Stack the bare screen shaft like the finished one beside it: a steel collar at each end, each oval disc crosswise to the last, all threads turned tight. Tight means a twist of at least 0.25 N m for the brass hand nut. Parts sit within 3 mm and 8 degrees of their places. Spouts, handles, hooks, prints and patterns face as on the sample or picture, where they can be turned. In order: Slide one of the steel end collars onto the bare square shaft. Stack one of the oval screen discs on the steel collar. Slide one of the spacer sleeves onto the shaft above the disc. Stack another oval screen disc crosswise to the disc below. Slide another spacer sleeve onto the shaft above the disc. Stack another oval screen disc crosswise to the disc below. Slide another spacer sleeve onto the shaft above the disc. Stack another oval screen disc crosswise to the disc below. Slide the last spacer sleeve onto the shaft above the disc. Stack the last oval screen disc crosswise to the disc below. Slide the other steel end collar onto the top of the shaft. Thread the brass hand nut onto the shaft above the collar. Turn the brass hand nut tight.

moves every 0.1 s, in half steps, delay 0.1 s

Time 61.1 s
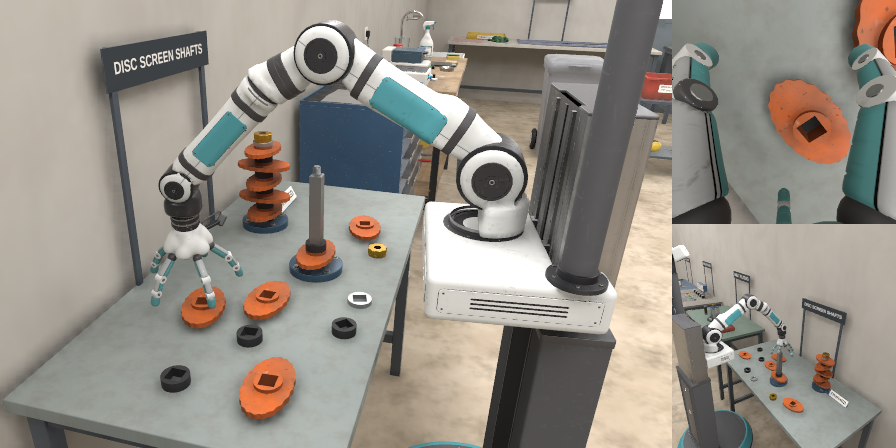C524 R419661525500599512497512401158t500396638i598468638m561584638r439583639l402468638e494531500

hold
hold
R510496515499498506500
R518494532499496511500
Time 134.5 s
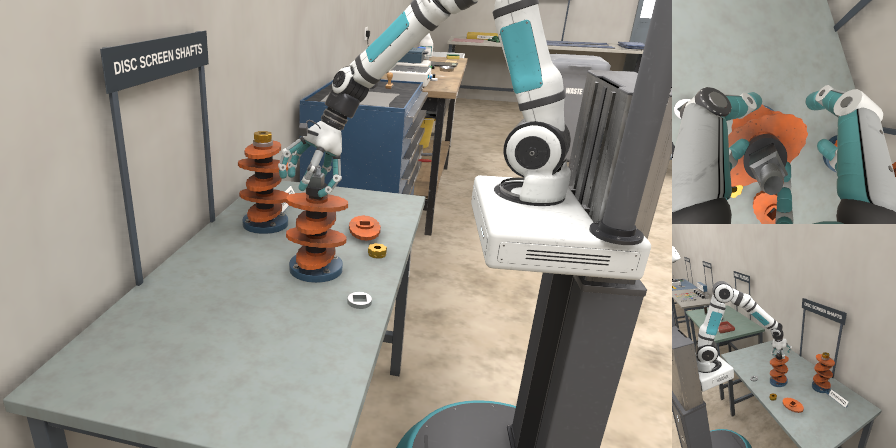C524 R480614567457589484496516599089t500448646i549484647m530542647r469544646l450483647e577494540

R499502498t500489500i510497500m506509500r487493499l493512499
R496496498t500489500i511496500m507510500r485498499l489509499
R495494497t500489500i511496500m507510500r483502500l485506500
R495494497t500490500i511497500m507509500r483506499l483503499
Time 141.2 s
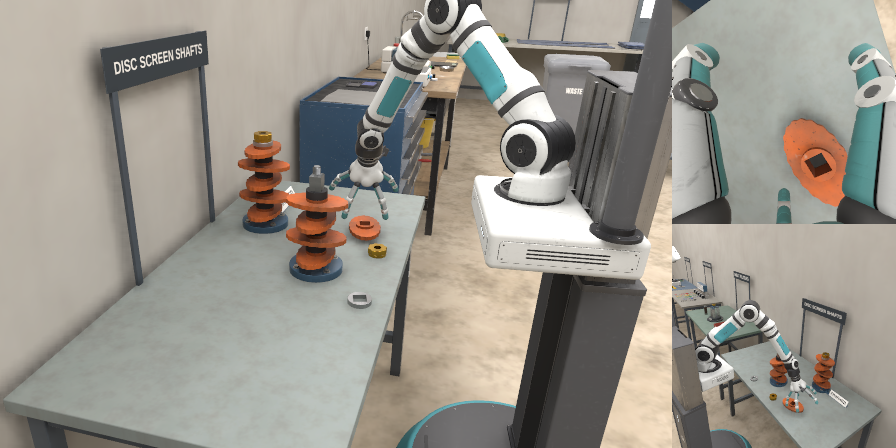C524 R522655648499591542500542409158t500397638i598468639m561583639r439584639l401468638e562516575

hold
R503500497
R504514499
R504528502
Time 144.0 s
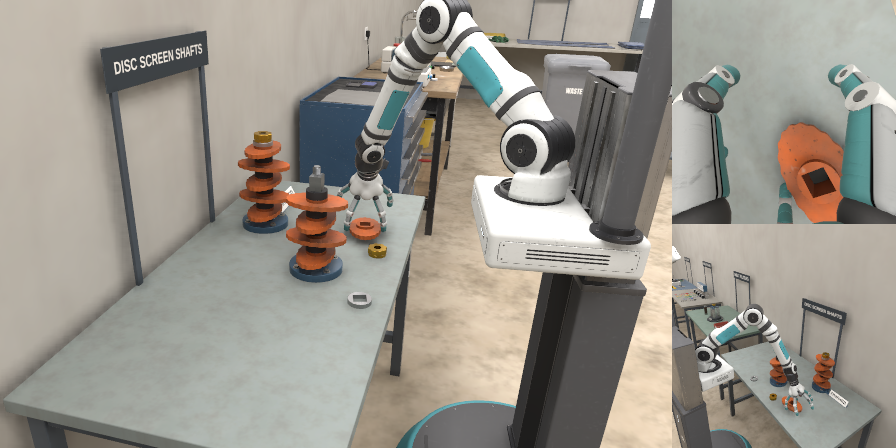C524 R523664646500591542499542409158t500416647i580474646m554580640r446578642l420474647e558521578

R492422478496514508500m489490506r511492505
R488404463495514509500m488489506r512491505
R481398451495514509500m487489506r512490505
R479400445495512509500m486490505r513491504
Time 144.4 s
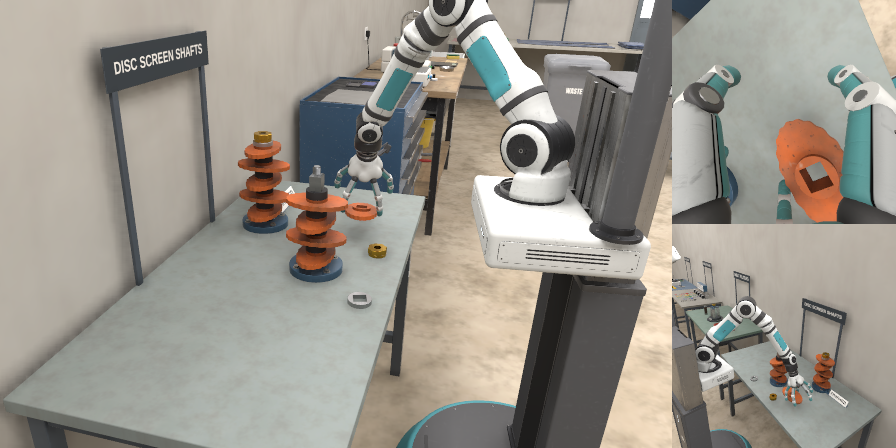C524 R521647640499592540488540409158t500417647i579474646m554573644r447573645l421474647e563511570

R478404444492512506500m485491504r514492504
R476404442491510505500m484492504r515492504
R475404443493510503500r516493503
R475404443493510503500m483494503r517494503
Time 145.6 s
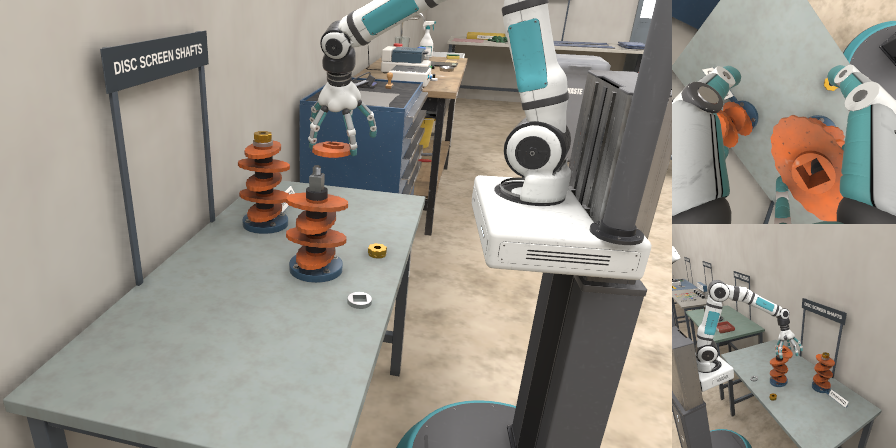C524 R500592598505595532472532410151t500417647i579474646m553565646r448566646l421474647e581492538

R455494425507496492500m478497502
R473500450505498493500m477497502r523496503
R488500476m476497502r524496503
Rm475497502r525495503
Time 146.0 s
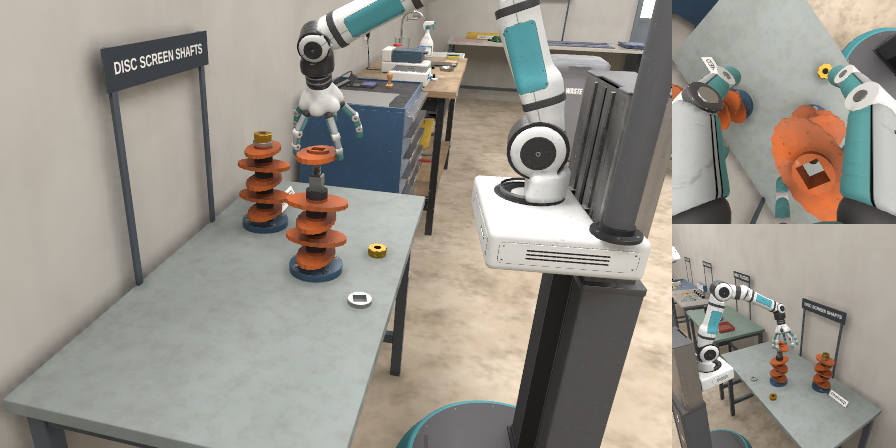C524 R492591584510592537476538411153t500417647i579474646m553566646r447567646l421474647e576493535

Rm474497503r526495503
Rm473497503r527495503
hold
Rm471497502r528495503
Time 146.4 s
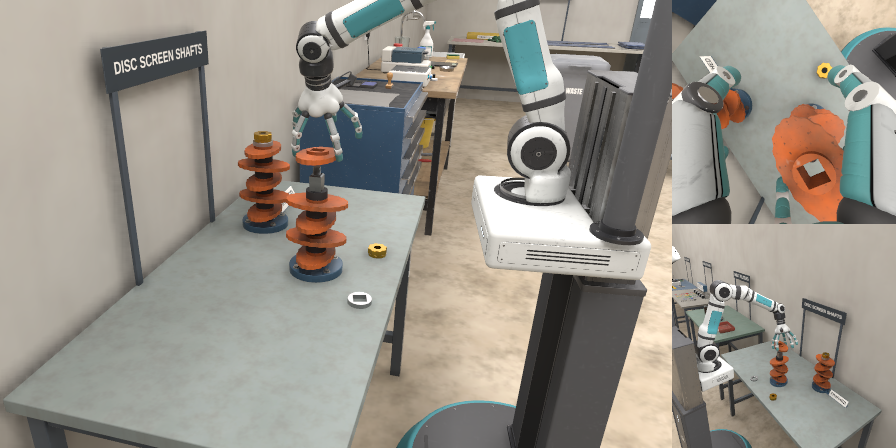C524 R492591584510593536476538411153t500417647i579474646m553567646r448568646l421474647e576494535

Rr529495503
Rm470496502
Rm469495502r530494503
R502498499500498500500r531494502
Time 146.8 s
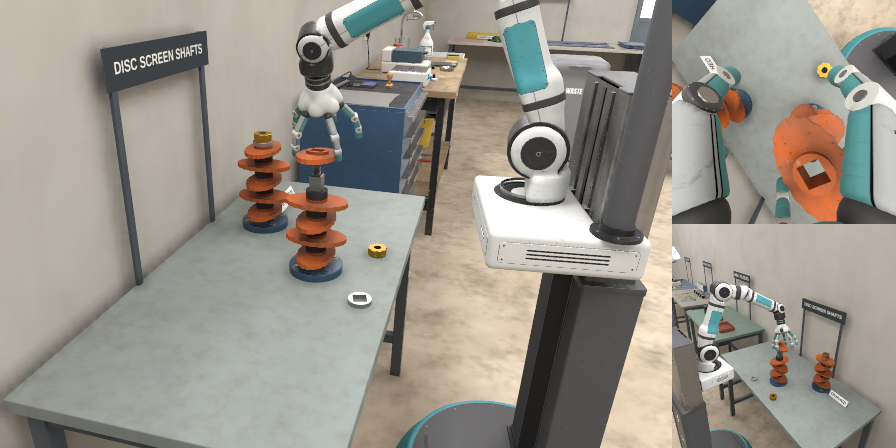C524 R492591584510593536476538411154t500417647i579474646m552568646r447568646l421474647e576494535

R499506498506496501500m468495502r532493502
R497518500513494500500m467495502r533493502
R500528500513496497500
R500532500m466494502r534493502
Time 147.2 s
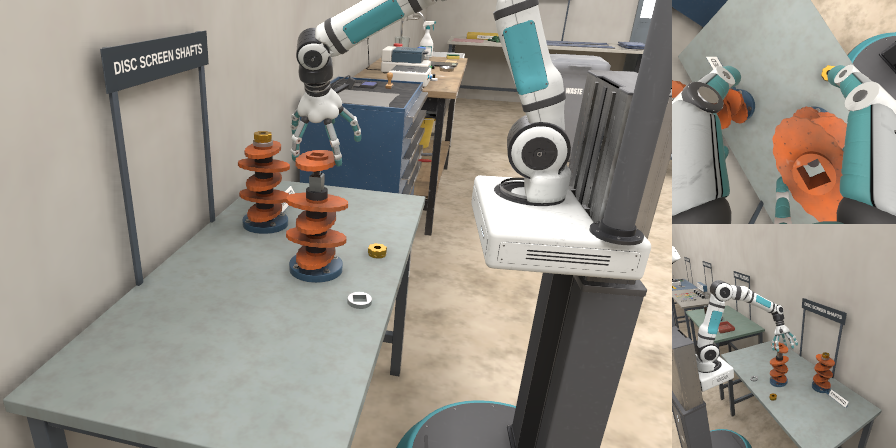C524 R491593584510591541478542412154t500417647i579474646m552568646r448568646l421474647e575494534

R503534500m465494502r535493502
R503534500500500500500m464494502
R503534500r536493502
R503534500m463493501r537492501
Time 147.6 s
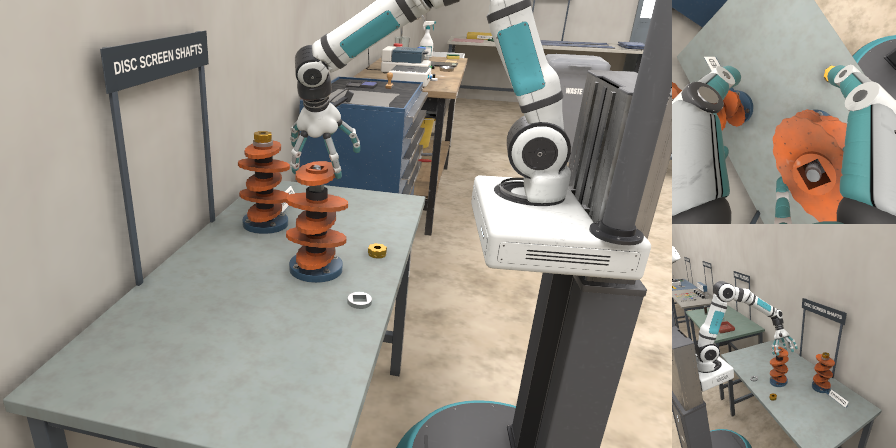C524 R491602584510589544479546413154t500417647i579474646m552568646r448568646l421474647e571495535

R503528500m462493501r538492501
R503518500m461493501
R503508500r539492501
Rm460492501r540492501
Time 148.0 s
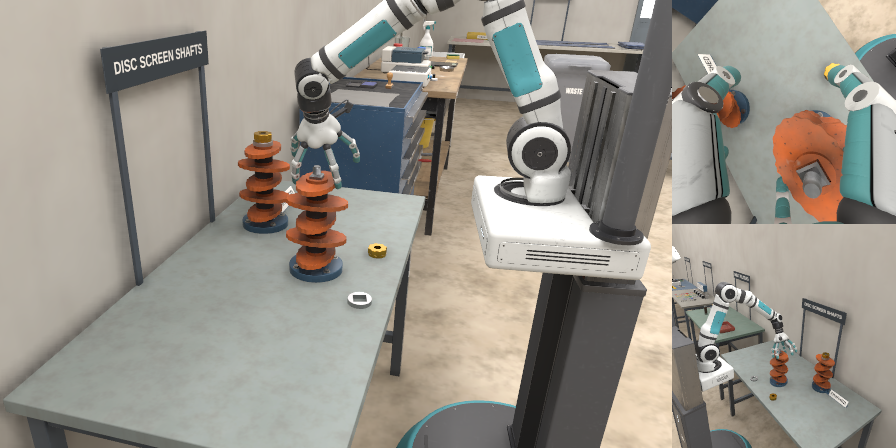C524 R491608584511589544479546413154t500417647i579474646m553568646r448568646l421474647e568497536

Rm459492501
Rm458492501r541492501
Rt500499500i501500500m497500501r503500501
Rt500495500i504499500m498503501r501504501l496499500
Rt500492499i507498499m500506500r500507500l493498499
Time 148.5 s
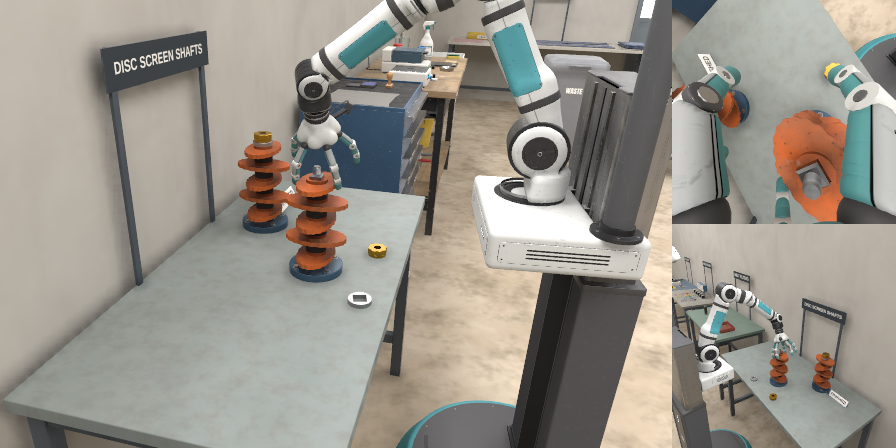C524 R491608584510589544479546413154t500417647i579474646m553568646r447568646l421474647e568497536

Rt500490497i509497498m502509498r498510498l490497497
Rt500489496i510497496m504512496r497513495l490497496
Rt500489494i511496494m506514492r494514492l489496494
Rt500488493i511496493m508514490r492514489l489496493
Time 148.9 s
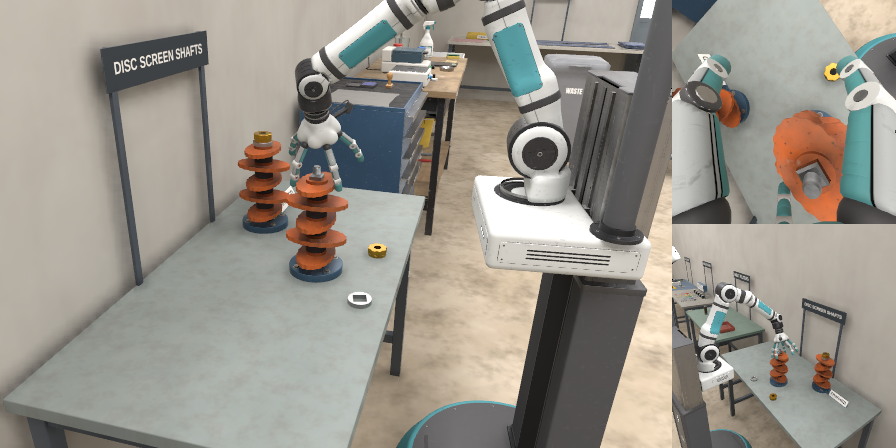C524 R491608584510589544479545413158t500404643i590471644m557580643r444580643l410471644e568496536

Rt500488491i512496491m507508491r493508491l489496491
R501498502t500489491i512496491m506506493r494506493l488496491
Rt500489490i513496491m506506493r494506493l487496491
Rt500491493i511497493m506506494r494506495l489497493
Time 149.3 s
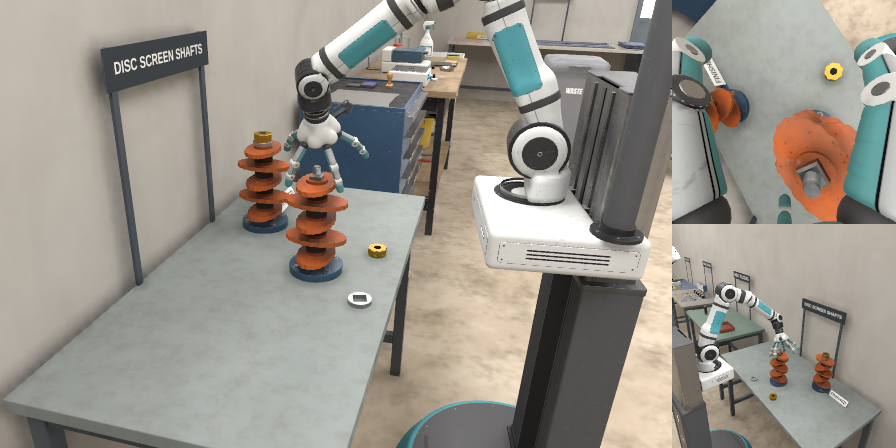C524 R491608584510589544479545413158t500390633i604466634m565590633r436590633l396466634e568497536

hold
Rt500501500i498501501m499499501r501498501l501500500
R506490501495498507500t500505503i495501503m496495503l505501503
R509480498489496512500i495501503
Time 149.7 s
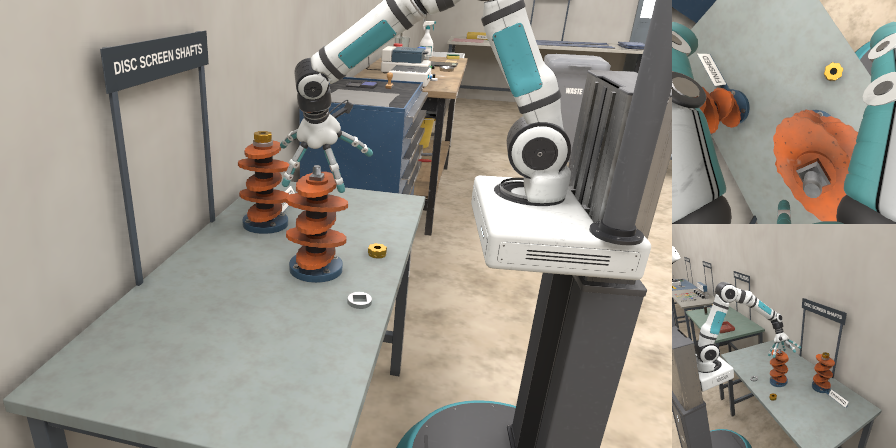C524 R491608584510589544479545413158t500385628i610465630m568594630r432593631l390464630e568497536

R523468474487486513500t500505504i494501503m497496503r503496502l505502503
R536464440487474513500t500505504i495502503m499498501r503496502l505502503
R547476418489468512500t500507506i493503505m497496503r504495504l508503505
R552498412492464506500t500509508i492503507m495493507r504494506l509503507
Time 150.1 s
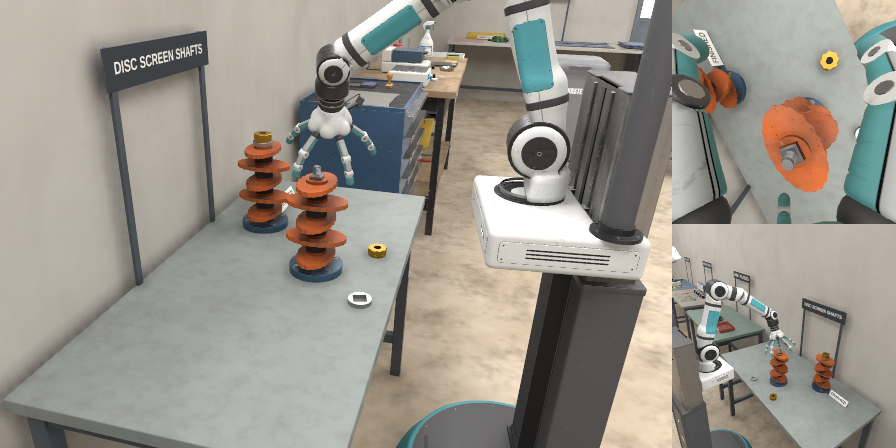C524 R496601575496593536487535407158t500391633i603466634m564588634r437587635l396466634e581492532

R552518415496462501500t500510508i490503508m494491508r506492508l511503508
R550528419499462498500t500510507i488503508m493491508r506491508l511504508
R547536424499462498500t500511506i488504507m493490507r507490507l512504507
R542540428499462496500t500510505i488504505m493491505r507490505l511504505
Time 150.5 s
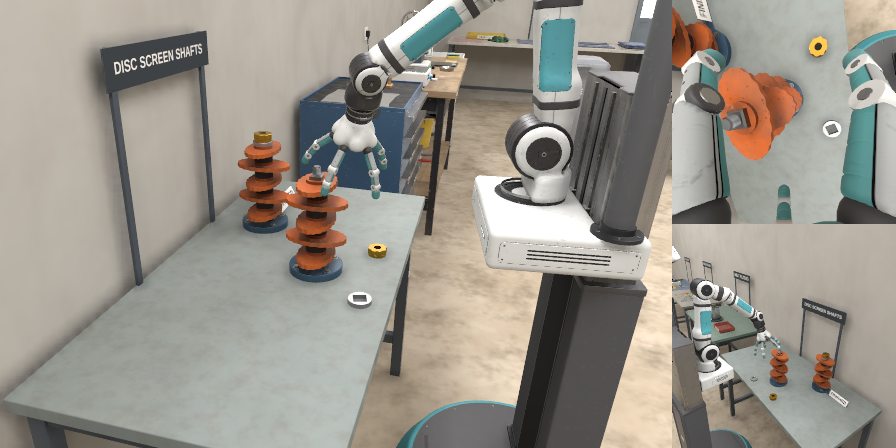C524 R506606557485594531514533407158t500403643i592470643m557579643r443579643l408470643e598489528

R534542434501464494500t500509503i488504503m493490503r507490503l511504503
R528544439501464494500i490503501m494491501r506491501l509503501
R519552447502462496500t500505500i491503500m494492500r506492500l509503500
R510558451502462496500t500504500i491503500m495493500r506492500l509503500
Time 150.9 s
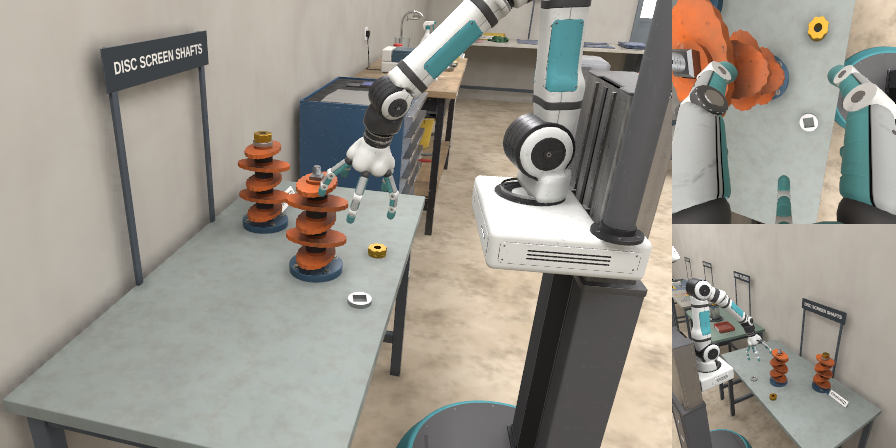C524 R513615542480594528540534415152t500413647i578475647m549567647r451567647l421475647e602489527

R497568458503462497500t500505500i491503500m494492500r506492500l510503500
R488578466504464499500t500507500i496501500m497496500r503496500l505501500
R480582478504466499500t500509500i496501500m497496500r503497500l505501500
R477582488504470499500t500508500i499500500m500499500r501499500l501500500
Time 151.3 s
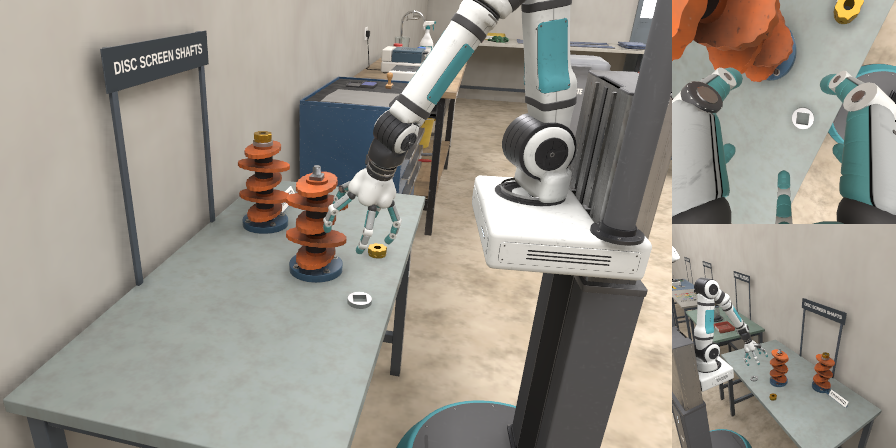C524 R512631534475594525562535430134t500421647i570477647m543559647r457559647l430477646e590490525

R480572498503474500500t500505502i487504501m492489501r508489501l513504501
R485560504501480502500t500498500i500501500m499499500r500499500l501500500
R490548510501484502500t500501500i501500500r499501500l499500500
R492542512501486502500t500503499
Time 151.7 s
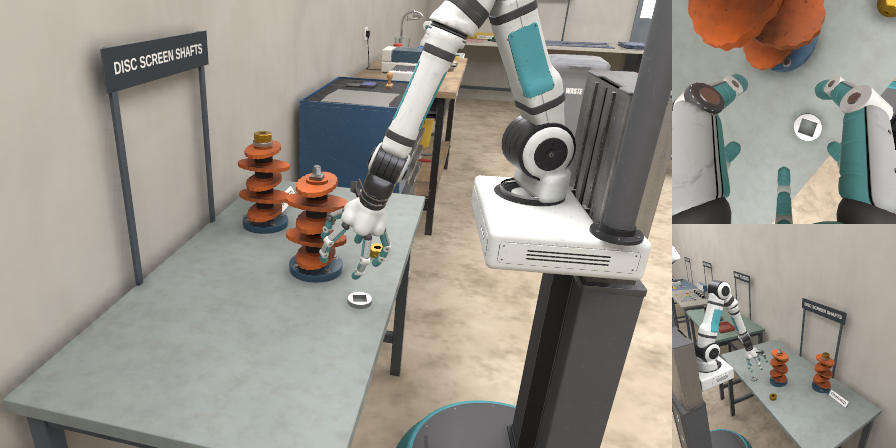C524 R507646533471593522574536443123t500426647i564479647m539554647r461554647l436479647e571495523

R491540515501488502500
R491538515500490503500
R494530512500492503500
R498520510501494502500
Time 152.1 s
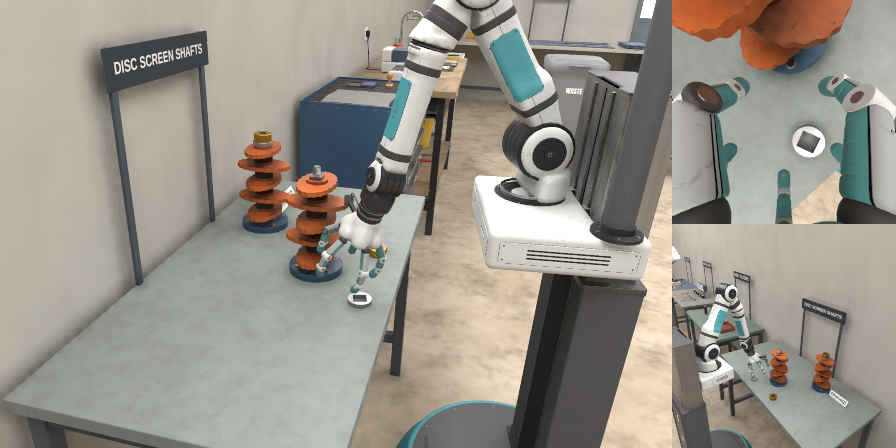C524 R505655535469593520578537450125t500429647i567478647m541557647r458557647l433478647e559500524

R499510506
R500502503498498501500
hold
R501496502500500500500
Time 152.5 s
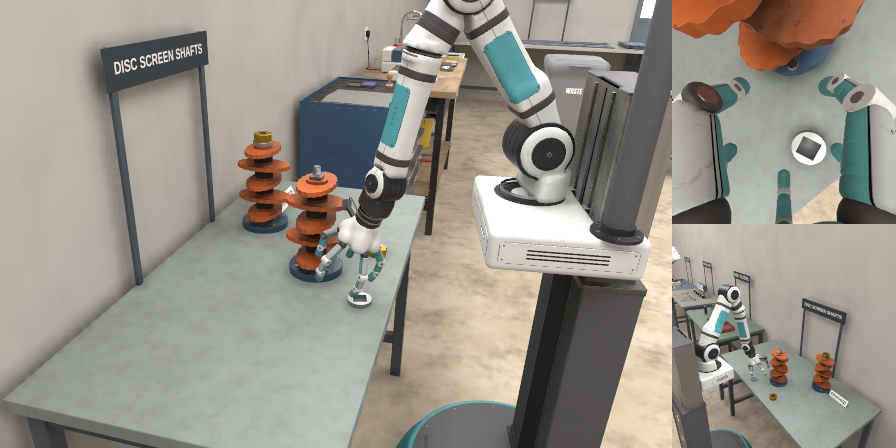C524 R505657536468593519579538452125t500429647i568478647m541557647r458557647l433478647e556502525

hold
R501498502
hold
R503510503
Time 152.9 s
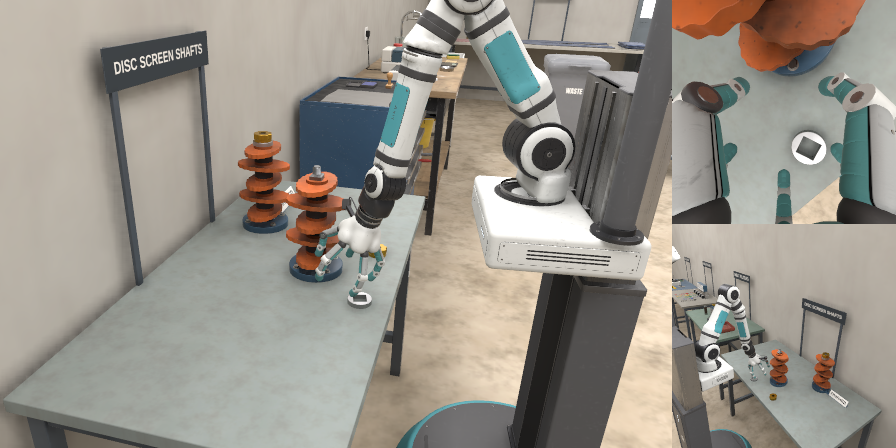C524 R505657536468593520579538452125t500429647i568478647m541557647r458557647l433478647e556502525

R503526503
R501538504
R500540503
R501532502
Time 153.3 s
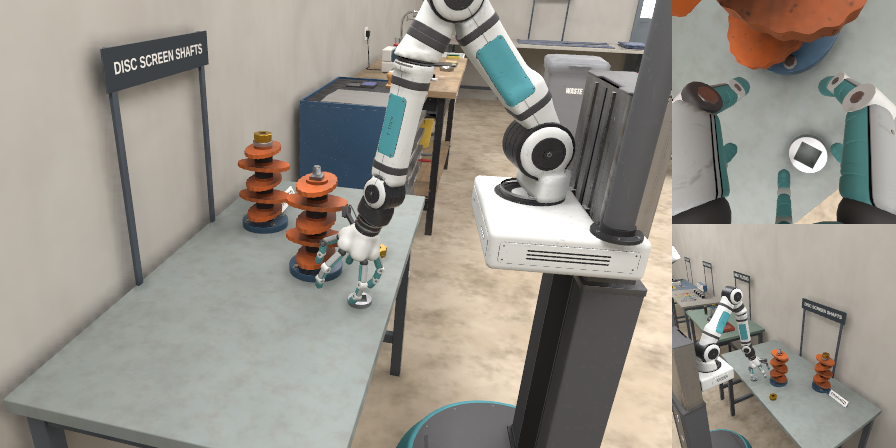C524 R504663537468593520579538452125t500429647i568478647m541557647r458557647l433478647e551506525

R503520500t500502500m499499500l501500500
R503510500t500503500l501500500
R506504501t500507500i494502500m495494500r504494500l507502500
R506504501t500517500i478507500m486481500r514482500l522507500
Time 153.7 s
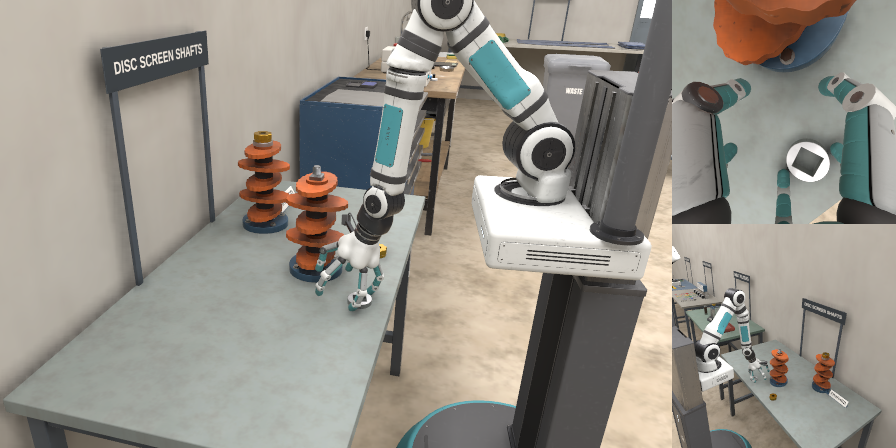C524 R505667536468593519579537452123t500431647i568478647m541556646r458556647l433478647e546510525

R504504499t500525497i465511496m478471496r522472496l534511496
R506502498t500529494i461513491m476467491r525467491l539513491
Rt500493500i508497500m502507500r499506500l492497500
R507498499t500484502m503518501r498517501
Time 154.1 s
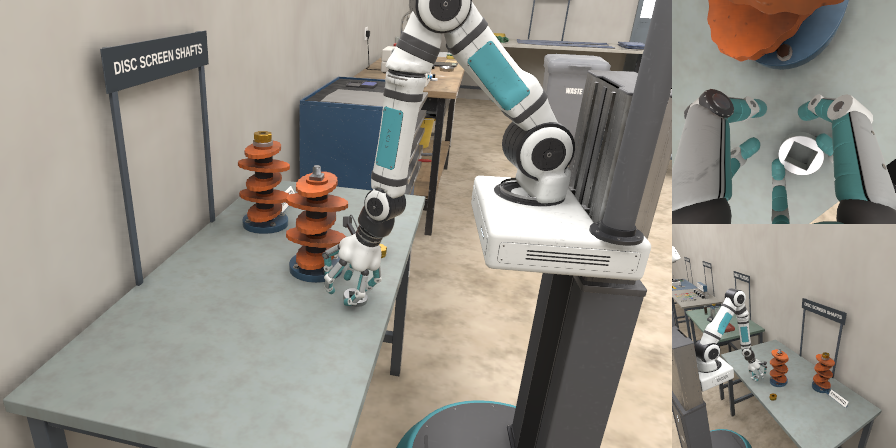C524 R506668536468593519579537452071t500460643i532490642m533529645r466530645l469490642e545510525

R507500499t500494503i511496504m497513502r504511502l489496504
R506500498t500504500i501500500m495504500r506503500l499500500
R506502498t500503500i499501500m495503500r506503500l501501500
Rm494504500r506503500
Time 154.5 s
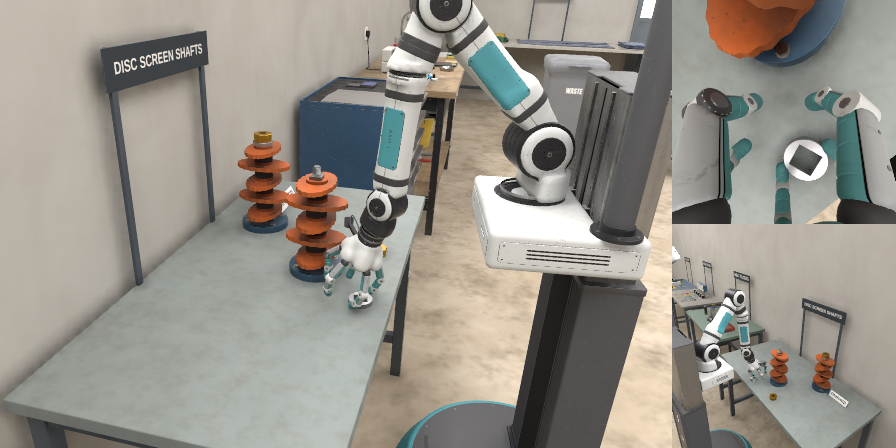C524 R506668535468593520579538452092t500450646i548484647m535544647r465544647l453484647e545510524

Rr506503500l497499500
Ri501499500m493503500r507503500
Rm492503500
R504500502m492502500r508502500
R503484500m491502500
R503462500503498500500m491501500r509501500
R500440500504496502500m490499500r510499500
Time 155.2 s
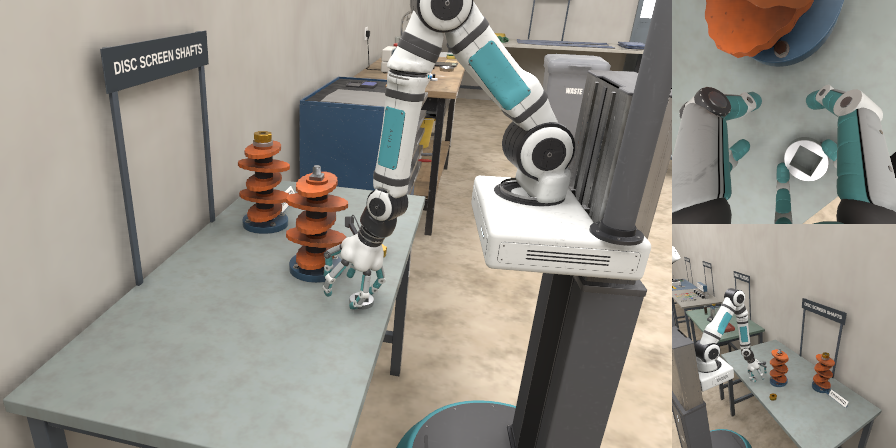C524 R507668535468593519579537452095t500447646i550484647m534546647r466545647l450484647e546509524

R499428498504496502500m490497500r511498499
R496426498501496502500m489496499r511497499
R494428499501496502500m488495499r512496499
R494432499503496503500m488495498r512495498
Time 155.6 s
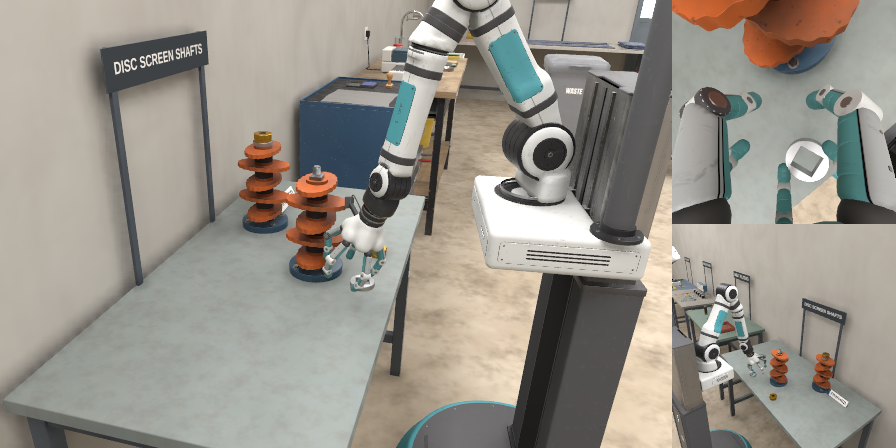C524 R506653535466592521580540455097t500447646i550483647m534547647r466547647l450484647e560500524

R494434499503496503500m487494499r513494498
R494436499503496503500m487493498r513494498
R494434502501496504500m486493498r513494498
R494432505501498504500r514494498
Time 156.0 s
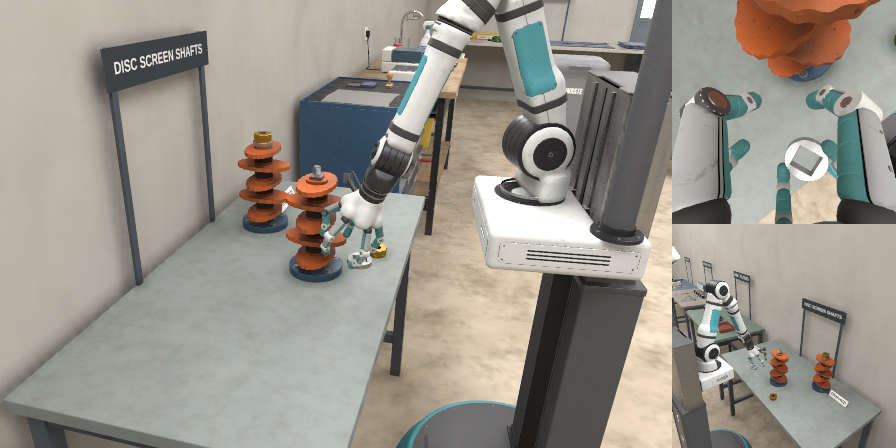C524 R504639534463590522580543458095t500447646i550483647m534545647r466545647l450484647e576493525

R492430506m485494498r515494498
R489424512
R486418521500504500500r516494498
R480412536499508498500m484494498
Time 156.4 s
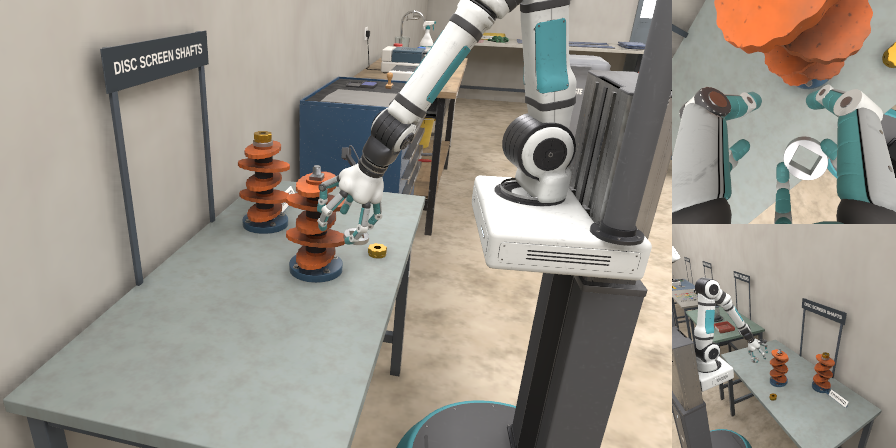C524 R502626535461590522580544459093t500447646i550483647m534544647r466544647l450484647e591490526

R476412550499512496500r517494498
R470420562498518494500m483495497
R466430573495520494500
R462440584494522492500m482495497r518496497
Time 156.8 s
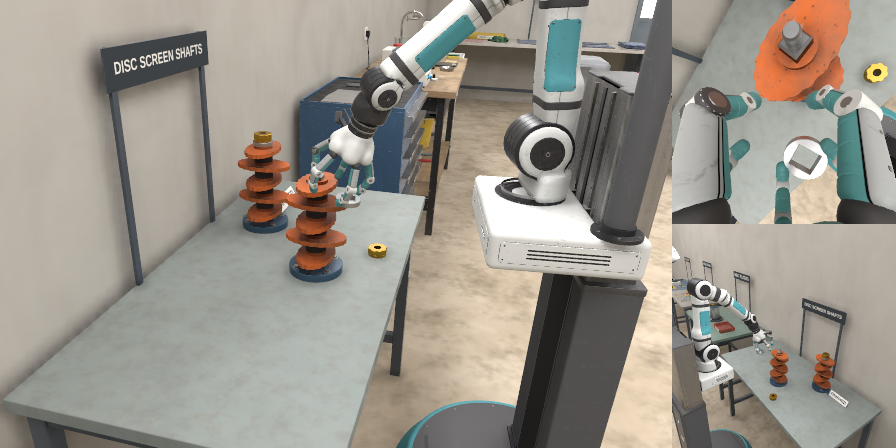C524 R497606545465591524576542451092t500447646i550483647m534543647r467542647l450484647e601489527

R459450589494522492500
R457466594495522494500m481496497r519496497
R457480596495520497500
R466492579496516498500m480496497r520496497
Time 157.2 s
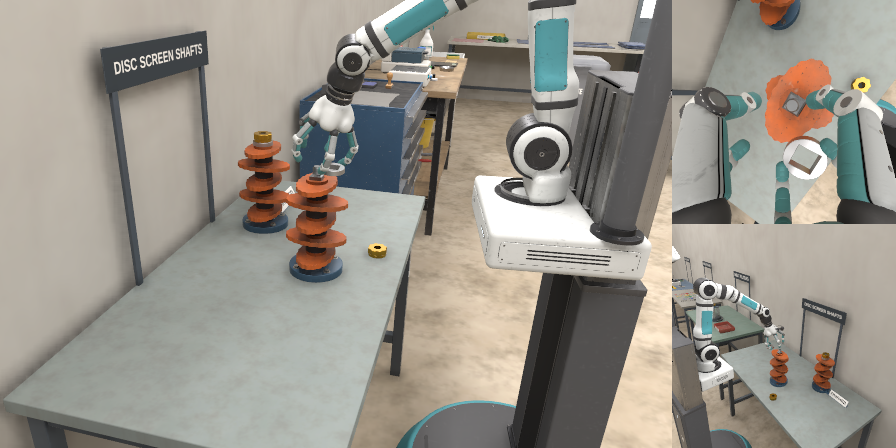C524 R488596564474593524570536438091t500447646i550483647m534542647r466542647l450484647e592490529

R477500554497512497500
R489502527r521497497
R498498510m479496497
Rr522497497
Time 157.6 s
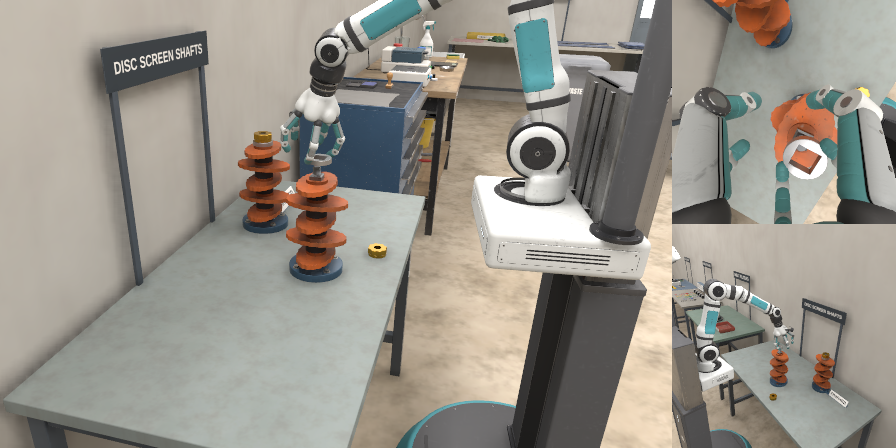C524 R482595576478595524564532431091t500447646i550483647m534542647r466542647l450484647e583491533

Rm478497496r522497496
hold
Rm477497496r523497496
hold
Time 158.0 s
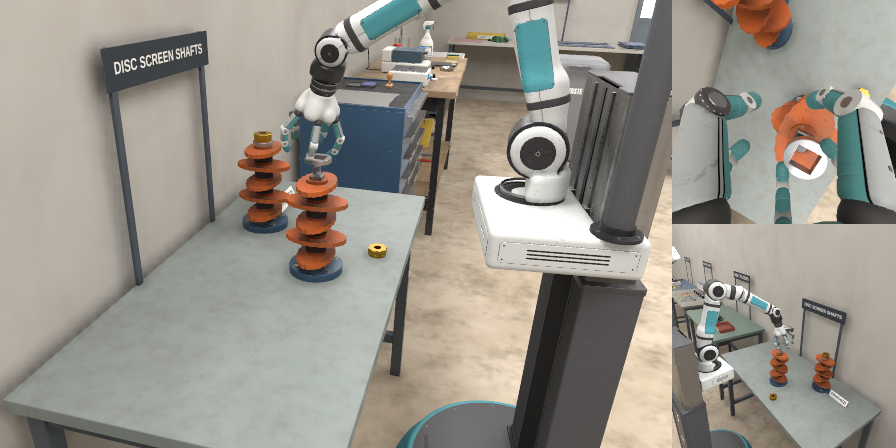C524 R482595576478595524564533431091t500447646i550483647m533543647r466543647l450484647e583491533

R504498502r524497496
Rm476496496
hold
Rm475497496r525497496
Rr525497495
R498500501r526497495
R493508503497494497500m474496495
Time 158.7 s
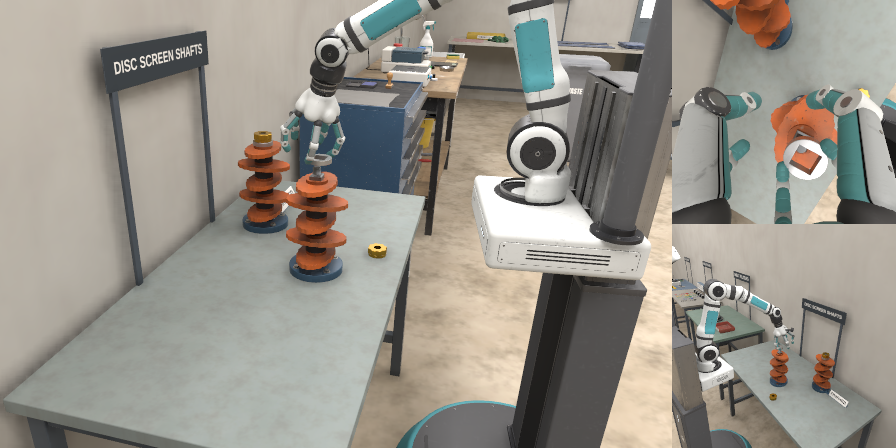C524 R482595577478594524564533431092t500447646i550483647m533543647r467543647l450484647e583491533

R490516503496492495500r526497495
R493524503497494497500m473496495r527497495
R497528500
R502530499m472496494
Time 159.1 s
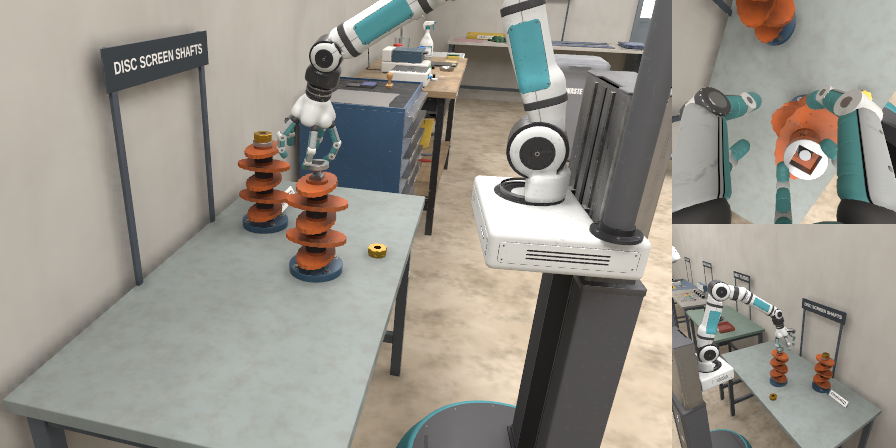C524 R480600577479595522568530433092t500447646i550483647m534543647r467543647l450484647e579492535

R503528500t500497500i503499500m474498495r526499495l497499500
R503522500t500493500i507498500m475502496r524503496l494498500
R501514502t500490500i510497499m478505496r522506496l491497500
R498506504t500489500i511497499m480509497r518510497l489497500
